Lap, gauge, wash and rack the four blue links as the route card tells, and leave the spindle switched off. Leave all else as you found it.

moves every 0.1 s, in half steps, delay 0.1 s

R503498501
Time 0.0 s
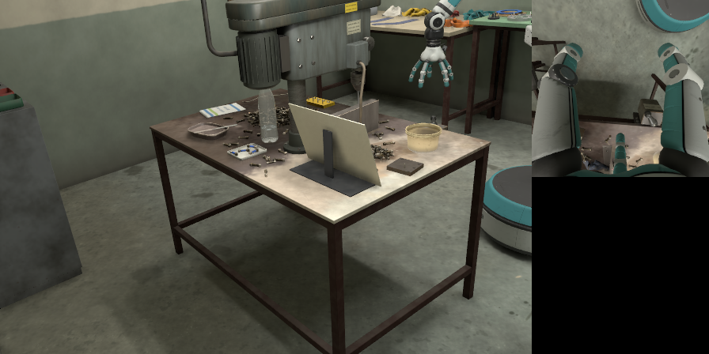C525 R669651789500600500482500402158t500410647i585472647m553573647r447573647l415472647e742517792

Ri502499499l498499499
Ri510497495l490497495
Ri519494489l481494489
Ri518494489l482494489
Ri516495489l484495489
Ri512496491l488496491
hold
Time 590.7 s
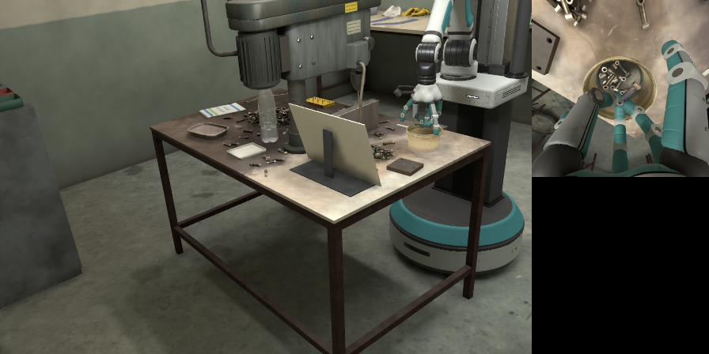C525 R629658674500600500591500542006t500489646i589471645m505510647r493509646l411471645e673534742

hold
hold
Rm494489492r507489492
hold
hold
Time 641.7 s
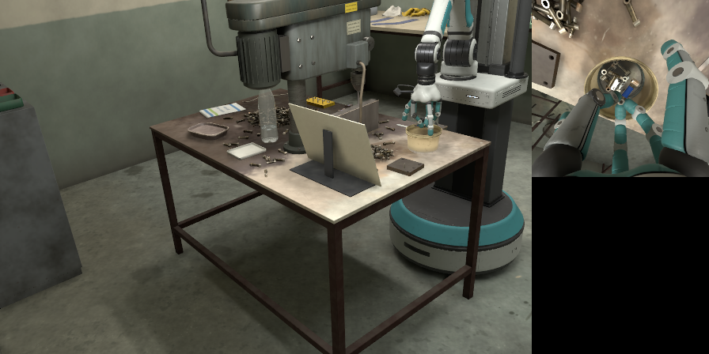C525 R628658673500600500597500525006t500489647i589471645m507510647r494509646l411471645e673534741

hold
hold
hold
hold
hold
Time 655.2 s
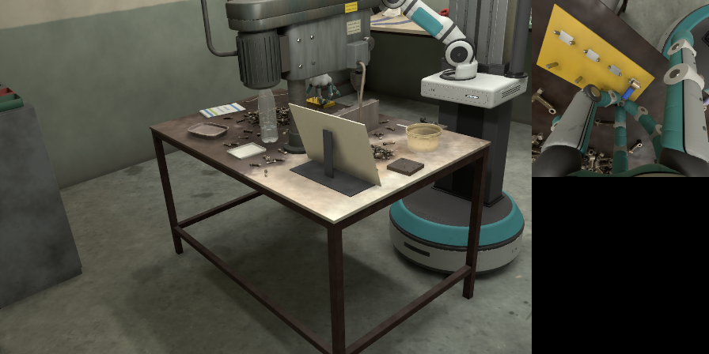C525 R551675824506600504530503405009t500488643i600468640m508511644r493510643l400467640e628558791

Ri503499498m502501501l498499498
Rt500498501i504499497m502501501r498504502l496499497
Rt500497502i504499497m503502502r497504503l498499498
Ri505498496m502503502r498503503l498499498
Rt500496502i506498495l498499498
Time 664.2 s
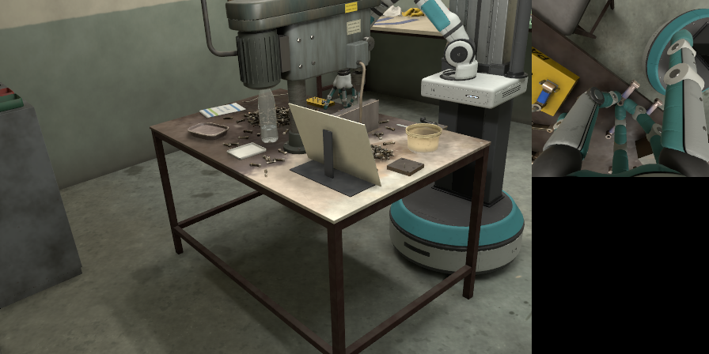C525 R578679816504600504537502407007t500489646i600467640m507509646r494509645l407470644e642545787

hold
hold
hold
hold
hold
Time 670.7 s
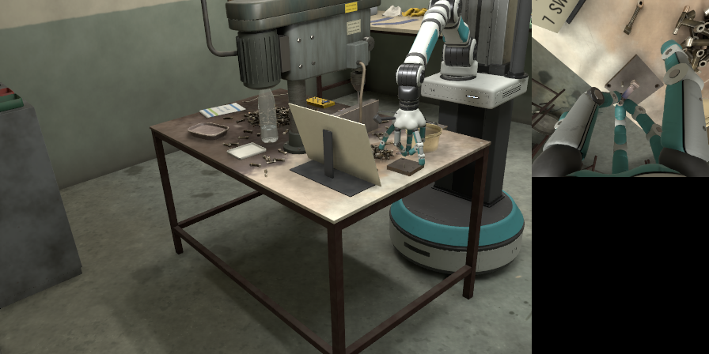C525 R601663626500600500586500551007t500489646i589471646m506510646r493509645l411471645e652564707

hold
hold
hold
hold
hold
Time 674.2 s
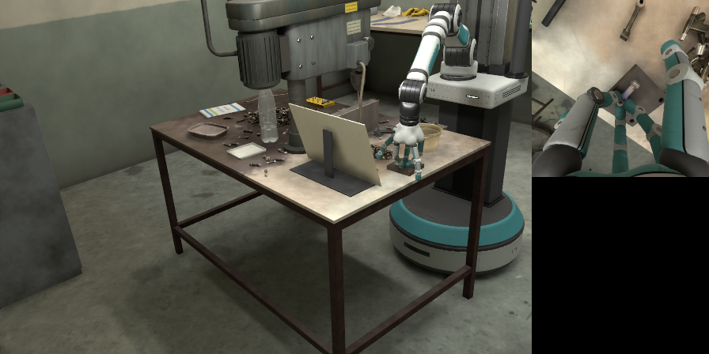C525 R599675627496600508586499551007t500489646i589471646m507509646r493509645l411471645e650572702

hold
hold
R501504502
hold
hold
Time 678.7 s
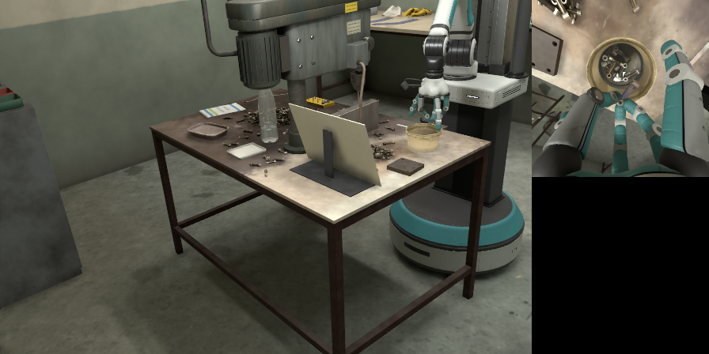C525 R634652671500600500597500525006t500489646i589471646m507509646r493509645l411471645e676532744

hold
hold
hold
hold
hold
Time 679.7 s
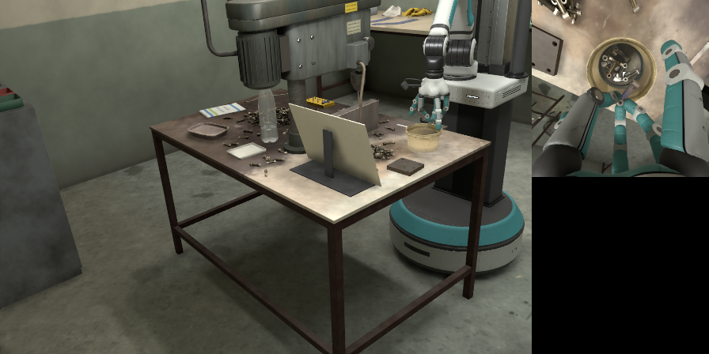C525 R634652671500600500597500525006t500489646i589471646m507509646r493509645l411471645e676532744

hold
hold
hold
hold
hold
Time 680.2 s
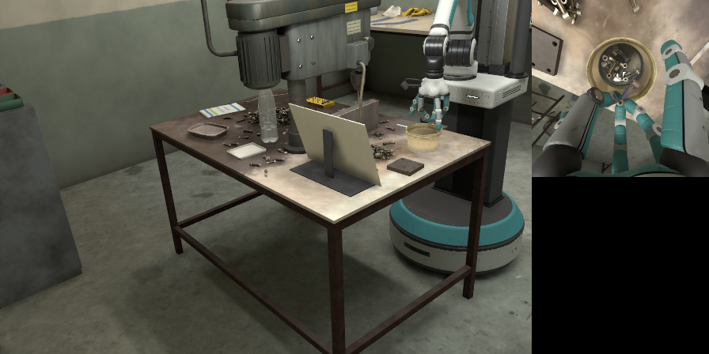C525 R634652671500600500597500525006t500489646i589471646m507509646r493509645l411471645e676532744

hold
hold
hold
Rt499510494m494492494r504493496
hold
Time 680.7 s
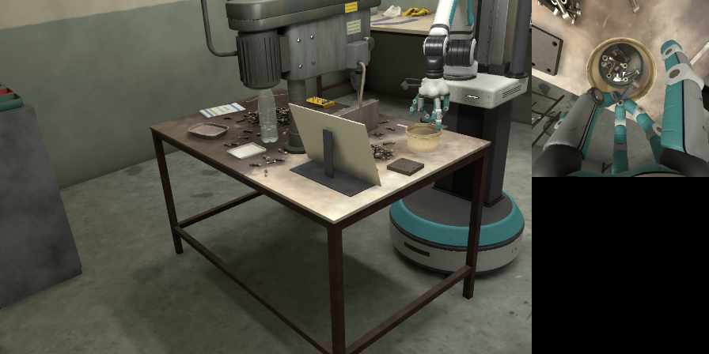C525 R634652671500600500597500525006t500489646i589471646m507509646r493509645l411471645e676532744

hold
hold
R488508508500496500500
R477520514499492498500
R475536519500490487500
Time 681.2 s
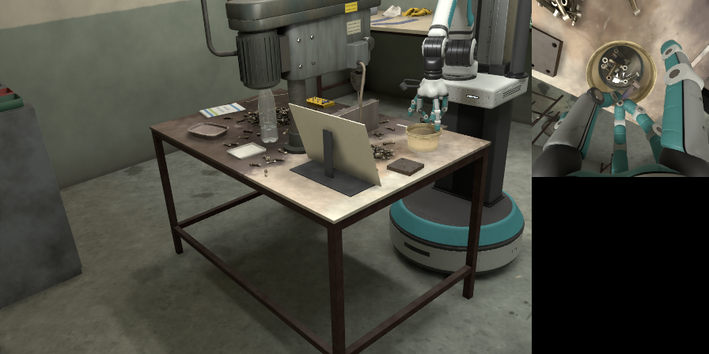C525 R632654672500600500596500527007t500489646i589471646m506509646r493509646l411471645e676533744

R481546519502490476500
R494550513504494467500t499510494r506493495
R507550508505498465500
R511544507506500468500
R508538506507500477500
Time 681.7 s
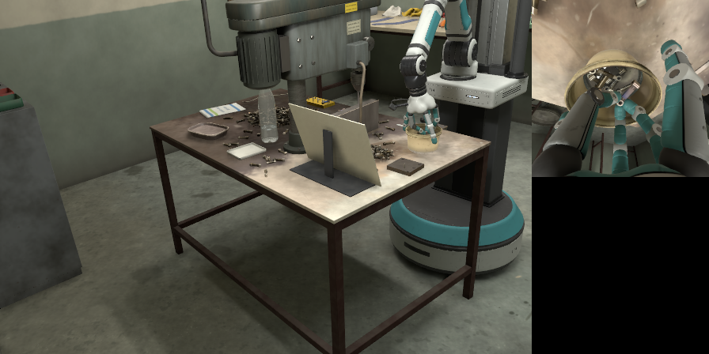C525 R630666675523597503592477532006t500489646i589471646m506509646r493509646l411471645e664539734

R506532504504500488500
R503526503504500492500
R501516502498500494500
R499510503492502496500
R502504506497502492500
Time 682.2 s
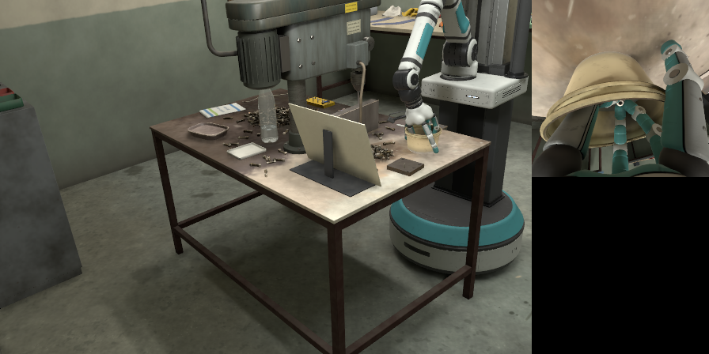C525 R632674675536593506588464531006t500489646i589471646m506509646r493509646l411471645e657545728

R503506508503500490500
R501506504501500497500
R499504503496500506500
R498502501491500510500
R498502501491502510500
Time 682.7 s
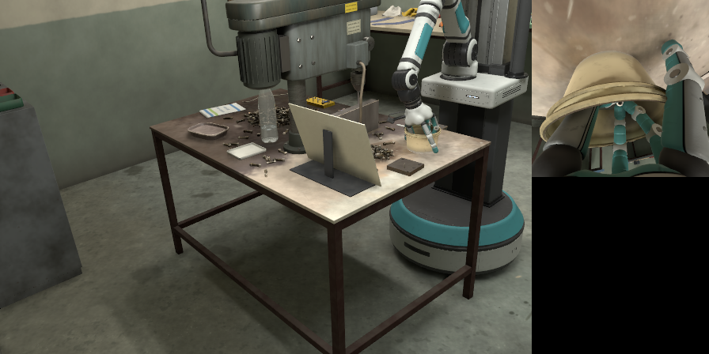C525 R632674675536593505588465531006t500489646i590471645m506509646r493509646l411471645e656545728

R501502502496500501500
R504502505504498492500
R504502507506500487500
R504502507506500487500
R504504505501500496500
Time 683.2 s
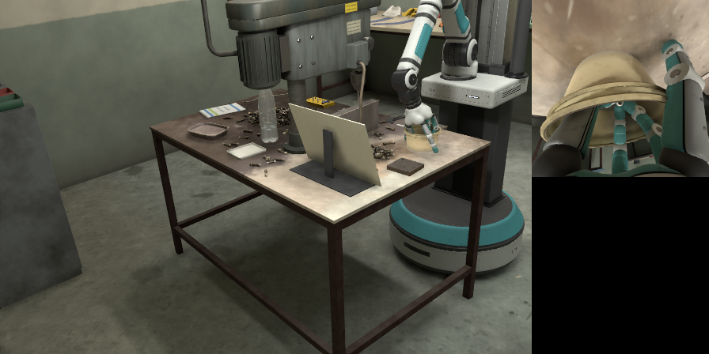C525 R632674675538592505587462531006t500489646i590471645m506509646r493509646l411471645e656545728

R501504502495500504500
R498502501492502509500
R498502501491502510500
R501502502496500501500
R504502505504500492500
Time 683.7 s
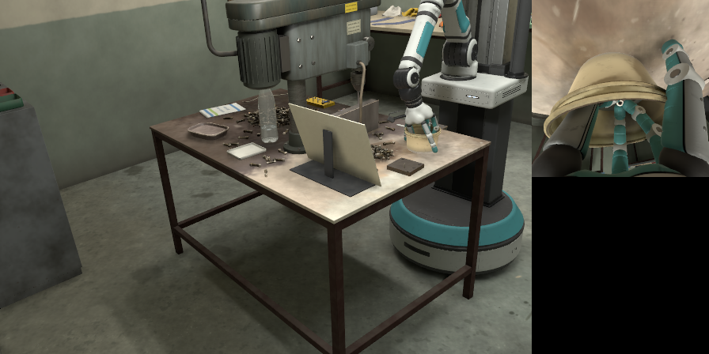C525 R632675675533594502589468532006t500488646i590471645m506509646r493509646l411471645e657544729

R504502507508498487500
R504502507508498487500
R503504503501500496500
R500504500493502504500
R498502501492502509500
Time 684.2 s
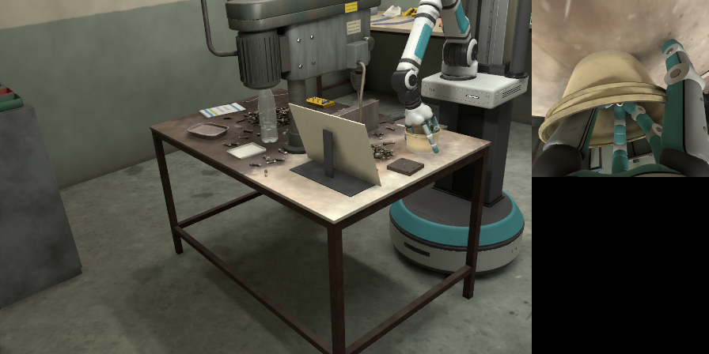C525 R632674675538592506587462531006t500489646i590471645m506509646r493509646l411471645e656545727

R498500501492500509500
R501500502496500501500
R504502505503500490500
R504502507508498487500
R504502507508498487500
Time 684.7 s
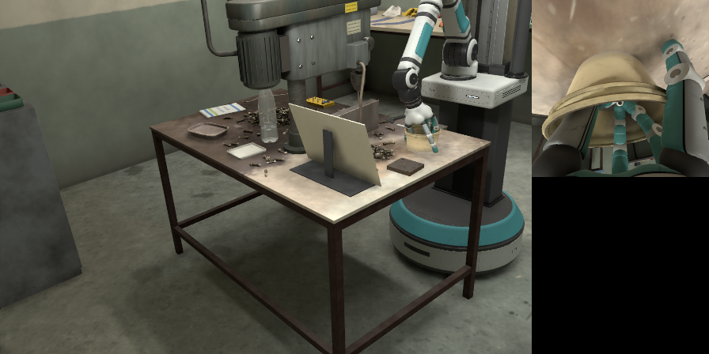C525 R632674675536593504588464532006t500488646i590471645m506509646r493509646l411471645e657544729

R503504503501500496500
R498504501494502506500
R498502501491502510500
R498500501492502509500
R501500502498500501500
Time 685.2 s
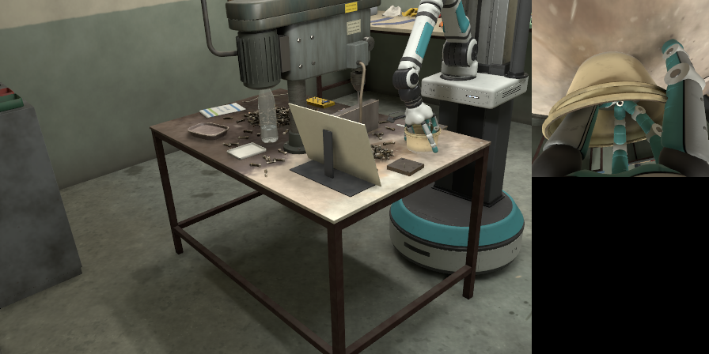C525 R632675675535594503589466532006t500488646i590471645m506509646r493509646l411471645e657544729

R504502505503498490500
R504502507506498487500
R504502507508500487500
R503504503502500495500
R498502501496502506500
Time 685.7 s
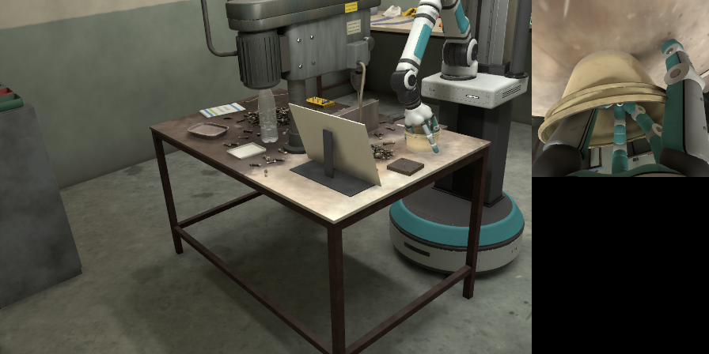C525 R632674676539592506587461531006t500488646i590471645m506509646r493509646l411471645e655546727

R497502499491502510500
R497500499491500510500
R501500502496500501500
R504502505503500490500
R504502507508500487500
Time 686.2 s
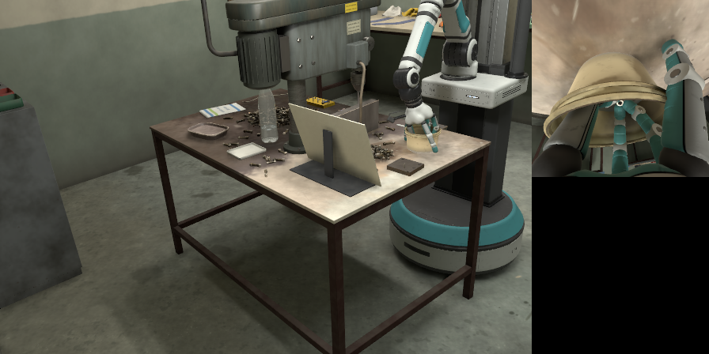C525 R632675675534594502589467532006t500488646i590471645m506509646r493509646l411471645e657544729

R504502507508498487500
R501502504501500496500
R498502501494502506500
R498502501491502510500
R498500501492500509500
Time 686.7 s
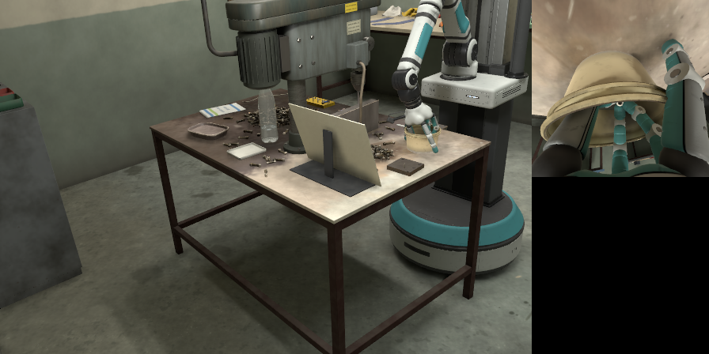C525 R632674675535593504588465531006t500488646i590471645m506509646r493509646l411471645e656545728

R501500502498500501500
R504502505504500492500
R504502505506500487500
R504502507508498487500
R501502504502500495500
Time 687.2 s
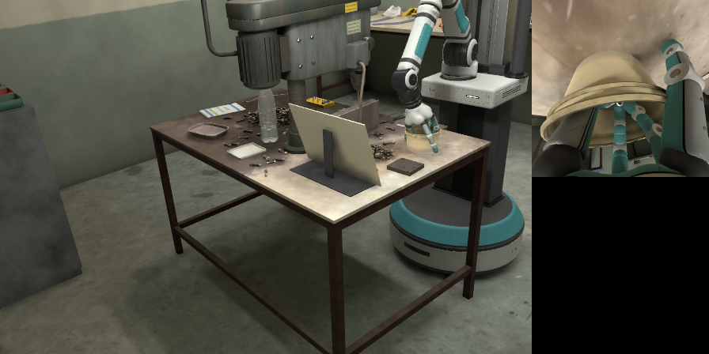C525 R632674675538592505587462531006t500488646i590471645m506509646r493509646l411471645e656545728

R498502501495502504500
R497500499491502510500
R497500499491500510500
R501500502496500501500
R504500505504500492500
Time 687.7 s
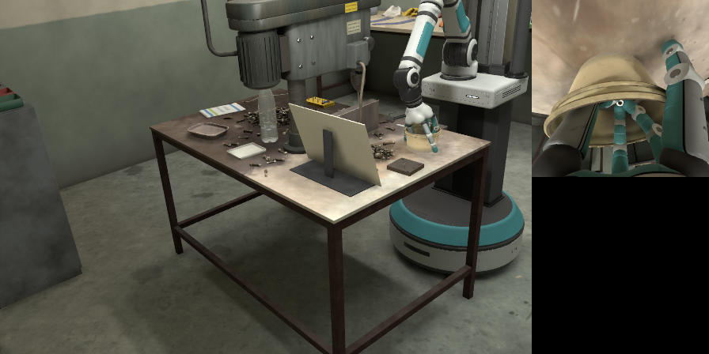C525 R632675675533594502589468532006t500488646i590471645m506509646r493509646l411471645e657544729

R504502507508500487500
R504502507508498487500
R501502504501500496500
R498502501493502504500
R497502499491502510500
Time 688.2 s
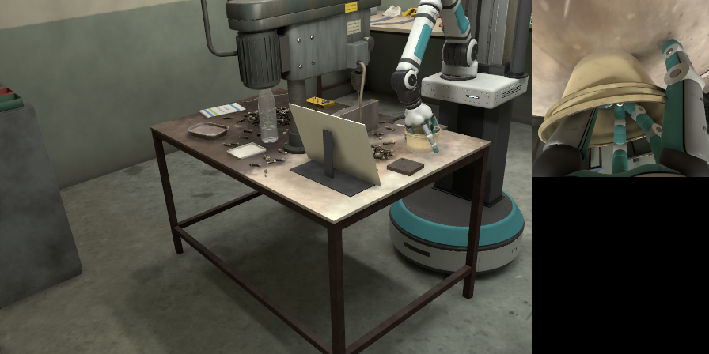C525 R632674675538592505587463531006t500488646i590471645m506509646r493509646l411471645e656545728

R497500499492500509500
R501500502498500501500
R504502505504500492500
R504502507507500489500
R504502507506498487500
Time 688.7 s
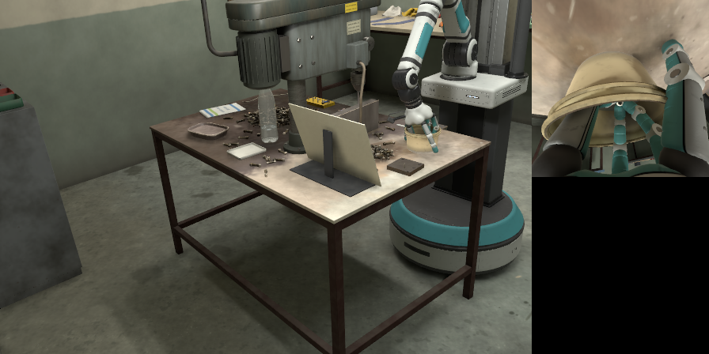C525 R632674675536593504588464531006t500488646i590471645m506509646r493509646l411471645e657544728

R501502504501500496500
R498502501495502504500
hold
R501502502498500501500
hold
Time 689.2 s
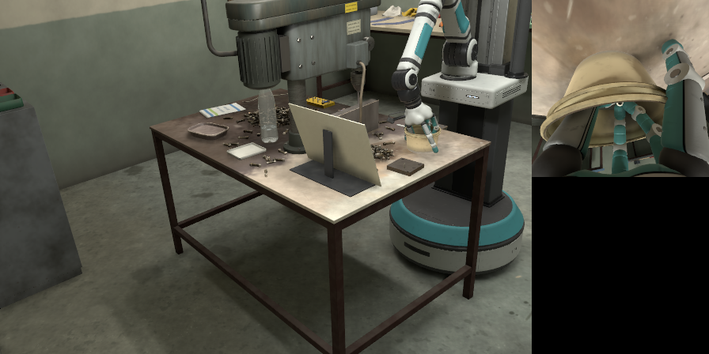C525 R632674675537593504588464531006t500488646i590471645m506509646r493509646l411471645e656545728

hold
hold
hold
R498500501494500506500
R497500499492500509500
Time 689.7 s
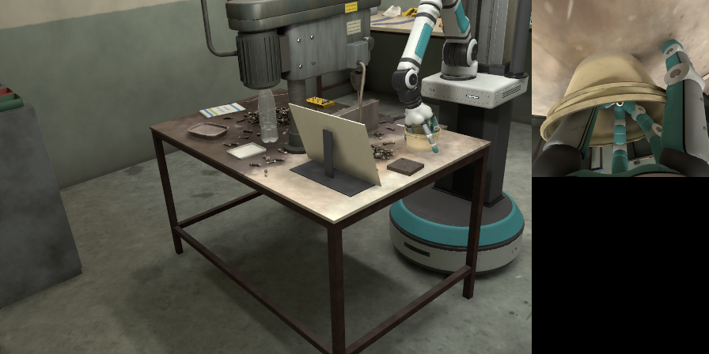C525 R632675675536593504588465531006t500488646i590471645m506509646r493509646l411471645e656545728

R501500502496500501500
R504500505504500492500
R504502507508500487500
R504502507506498487500
R501502504501500496500
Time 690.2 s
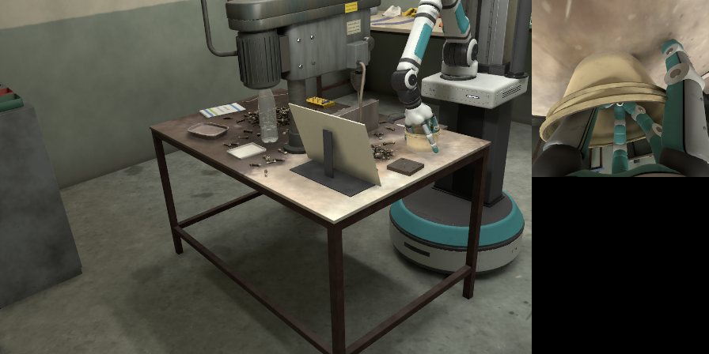C525 R632674675538592506587462531006t500488646i590471645m506509646r493509646l411471645e656545728

R498502501496502506500
R497502499491502510500
R497500499491500510500
R501500502498500501500
R504500505504500492500
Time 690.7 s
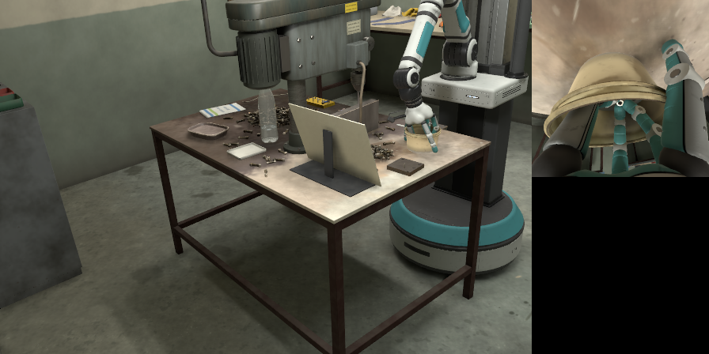C525 R632675675533594502589468532006t500488646i590471645m506509646r493509646l411471645e657544729

R501494504507498496500
R501488504509498501500
R500474500503500508500
R496460499494500513500
R490444501491500524500
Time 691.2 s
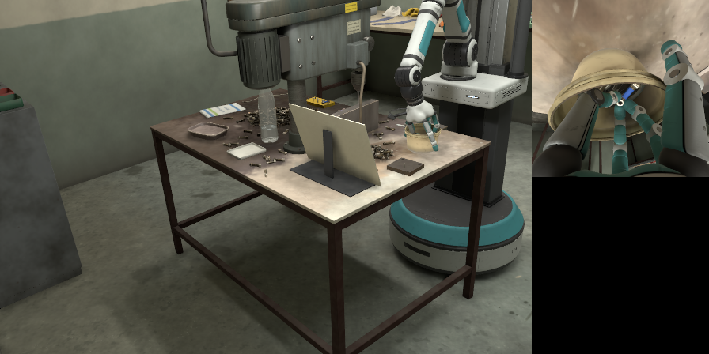C525 R632671675532595506589468531007t500488646i589471645m507509646r493509646l411471645e658543729

R487438498491502537500
R488446496495500540500
R489460498497500535500
R493478498497500522500
R498492501
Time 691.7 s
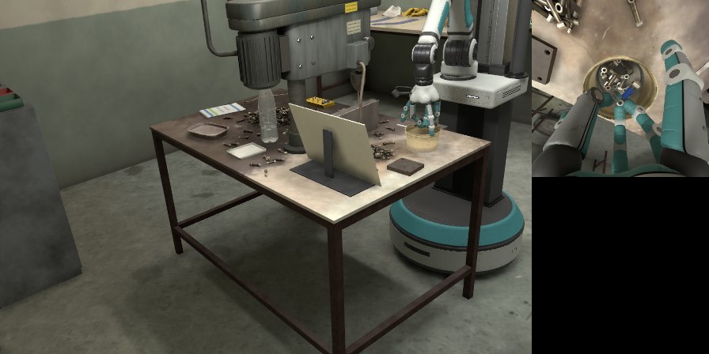C525 R628658674501600500595499532007t500488646i589471646m507509646r493509646l411471645e672534741

hold
hold
hold
hold
hold
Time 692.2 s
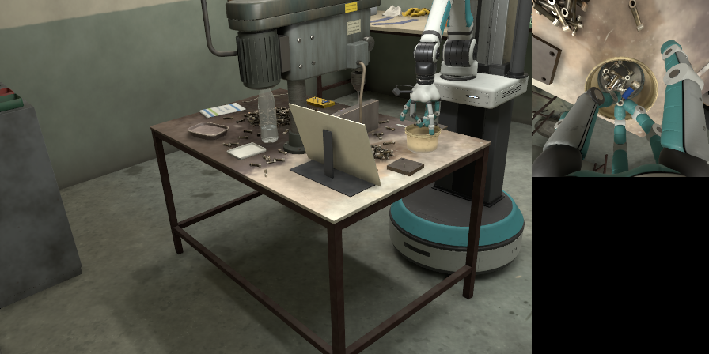C525 R628658674500600500595500532007t500488646i589471646m507509646r493509646l411471645e673534742

R501498504
hold
hold
hold
hold
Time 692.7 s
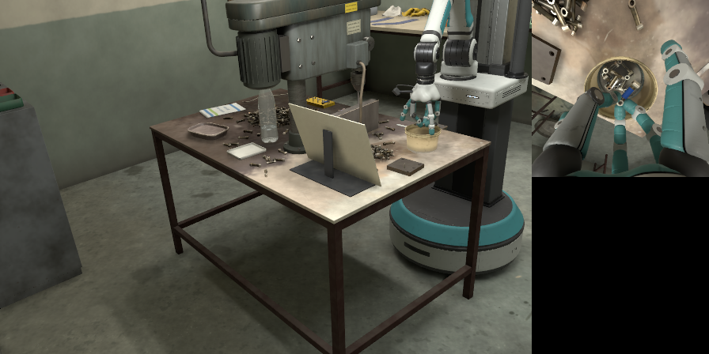C525 R628658674500600500595500532007t500488646i589471646m507509646r493509646l411471645e673534742

hold
hold
hold
hold
hold
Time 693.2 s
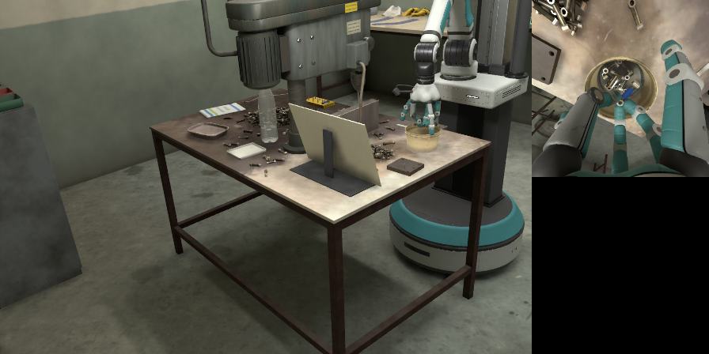C525 R628658674500600500595500532007t500488646i589471646m507509646r493509646l411471645e673534742

hold
hold
hold
hold
hold
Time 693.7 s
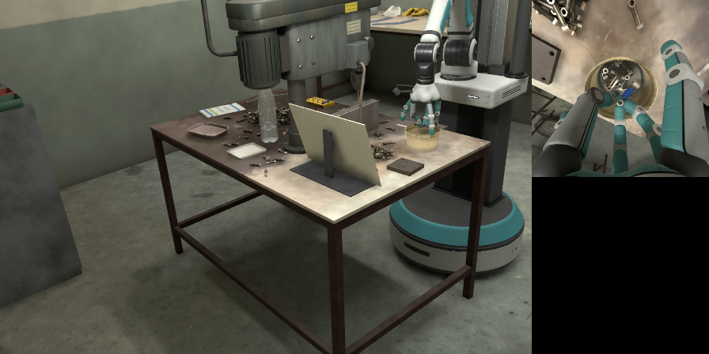C525 R628658674500600500595500532007t500488646i589471646m507509646r493509646l411471645e673534742

hold
hold
hold
hold
hold
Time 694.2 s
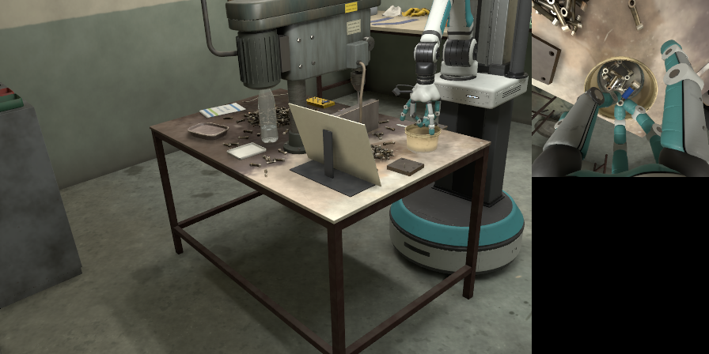C525 R628658674500600500595500532007t500488646i589471646m507509646r493509646l411471645e673534742

hold
hold
hold
hold
hold
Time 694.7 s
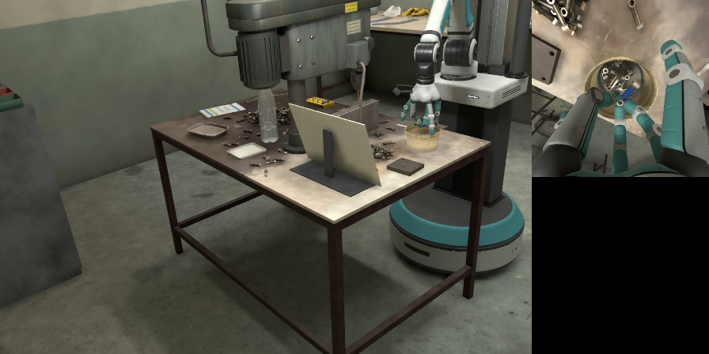C525 R628658674500600500595500532007t500488646i589471646m507509646r493509646l411471645e673534742

hold
hold
hold
hold
hold
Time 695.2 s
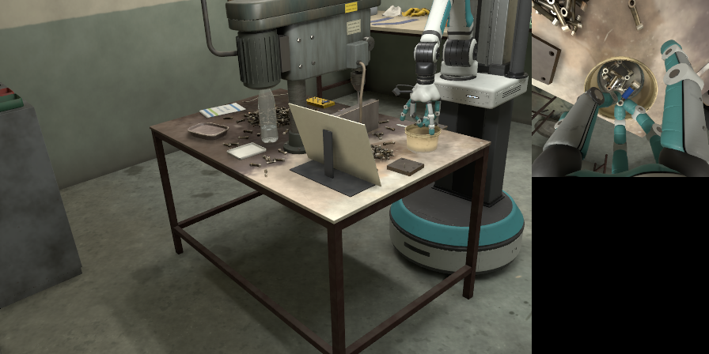C525 R628658674500600500595500532007t500488646i589471646m507509646r493509646l411471645e673534742

hold
hold
hold
hold
hold
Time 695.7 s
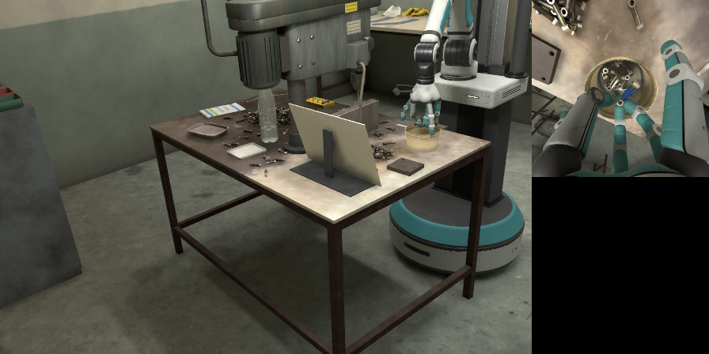C525 R628658674500600500595500532007t500488646i589471646m507509646r493509646l411471645e673534742

hold
hold
hold
hold
hold
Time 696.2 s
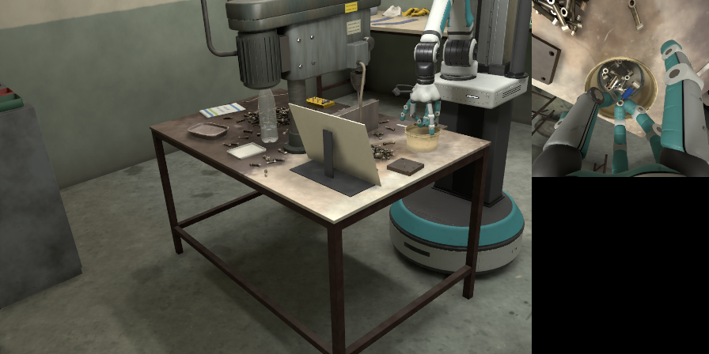C525 R628658674500600500595500532007t500488646i589471646m507509646r493509646l411471645e673534742

hold
R501494515500508500500
R500488530500518500500
R499478553500534500500
R499470572500546500500
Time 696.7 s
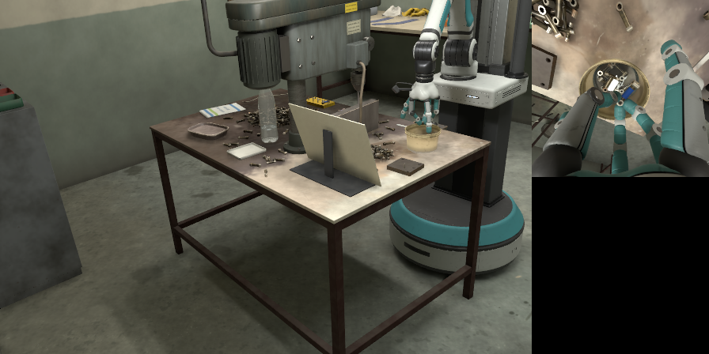C525 R628656678500600500597500523007t500488646i589471646m507509646r493509646l411471645e674533744

R500466593500550500500
R498466606500546500500
R496470611500532500500
R494476614500518500500
R493480616500508500500
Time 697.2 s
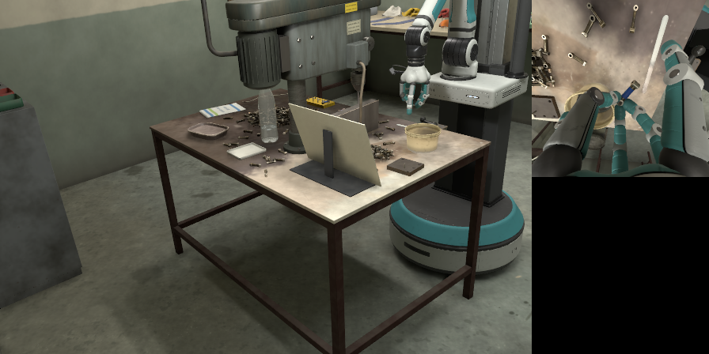C525 R627648705500600499599500484007t500488646i589471646m507509646r493509646l411471645e686528763

R493484616500502500500
R489488616500500500500
R482492614500502500500
R475496614500504500500
R470502611500504500500
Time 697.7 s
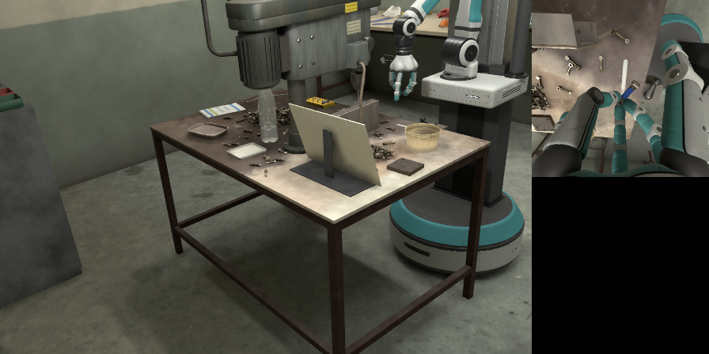C525 R623645736500600496598499479007t500488646i589471646m507509646r493509646l411471645e702529773

R464506612503506501500
R460508611503508501500
R454510607502512499500
R446512603502516499500
R436514598502526499500
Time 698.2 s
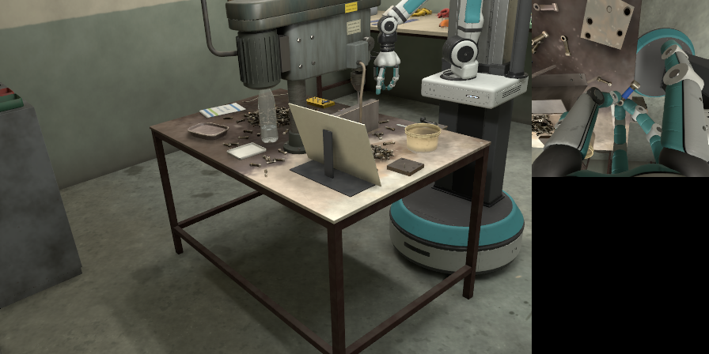C525 R613647766500600495595499470007t500488646i589471646m507509646r493509646l411471645e700529767

R430516592504534499500
R421518586504538499500
R418520583504542499500
R416520583504544499500
R416518583504544499500
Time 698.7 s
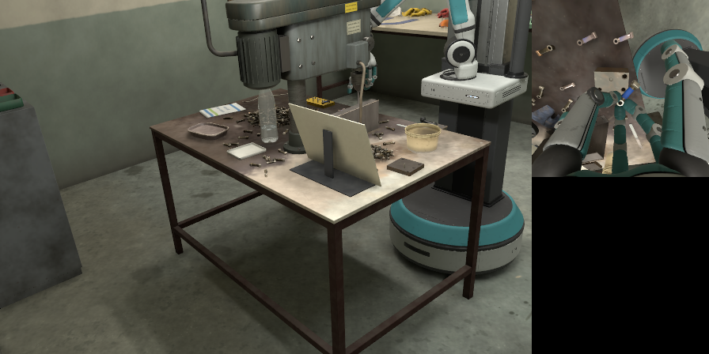C525 R593652790500600497579498439007t500488646i589471646m507509646r493509646l411471645e676529771

R416520581504540501500
R415520580504536501500
R414522578503532501500
R414524576503528501500
R413524574503522501500
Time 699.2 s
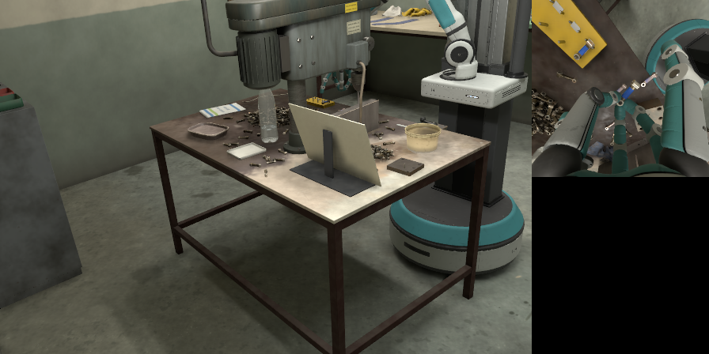C525 R570657812501600498553498415007t500489646i589471646m507509646r493509646l411471645e652538781

R414524571503518501500
R424522564503516501500
R438518553501514502500
R455512536501510502500
R474506522
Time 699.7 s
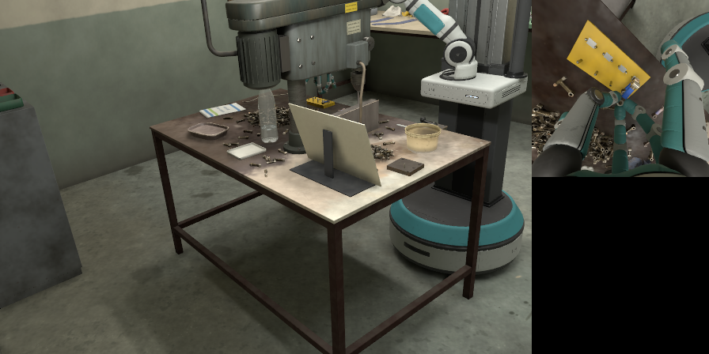C525 R549663829501600499538499407007t500489646i589471646m507509646r493509646l411471645e633553792

R489502510
R499500503501500502500
hold
hold
hold
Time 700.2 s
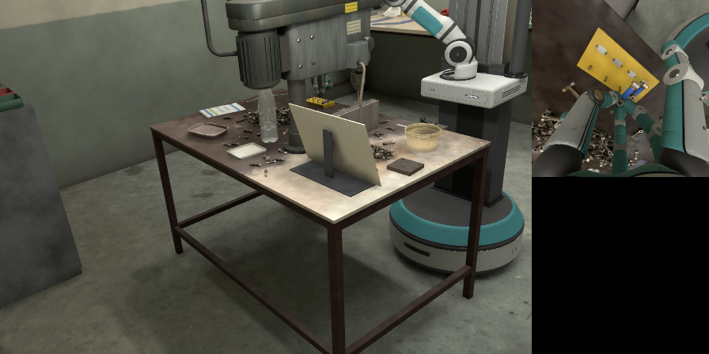C525 R547664831500600500537500407007t500489646i589471646m507509646r493509646l411471645e630557794

hold
R501496497
hold
R503498497
hold
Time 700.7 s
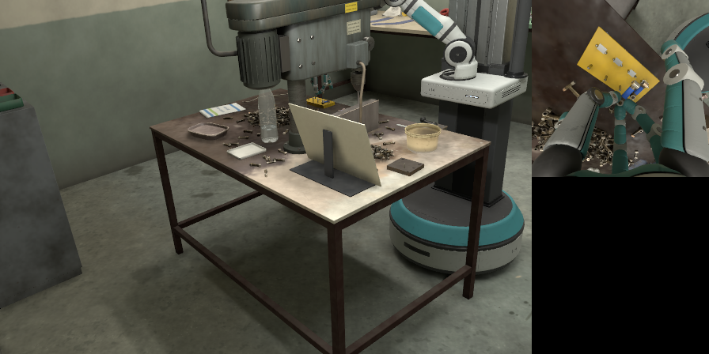C525 R547664831500600500537500407007t500489646i589471646m507509646r493509646l411471645e630557794

R502498499
hold
hold
hold
hold
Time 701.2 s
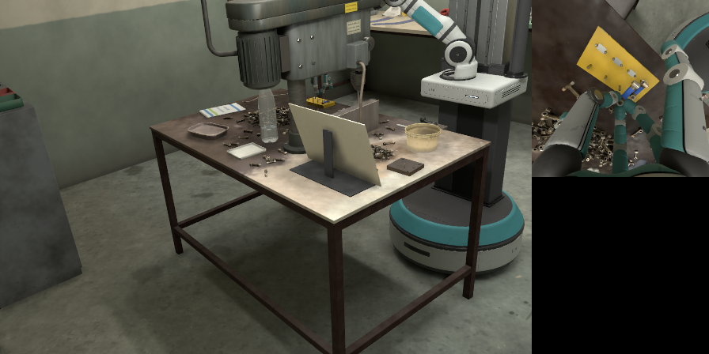C525 R547664831500600500537500407007t500489646i589471646m507509646r493509646l411471645e630556794

hold
hold
hold
hold
hold
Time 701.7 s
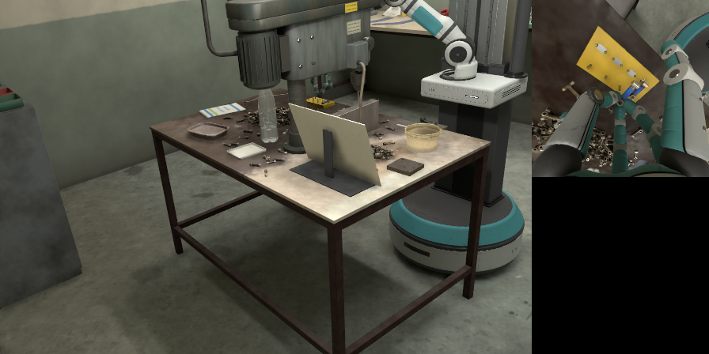C525 R547664831500600500537500407007t500489646i589471646m507509646r493509646l411471645e630557794

hold
hold
hold
hold
hold
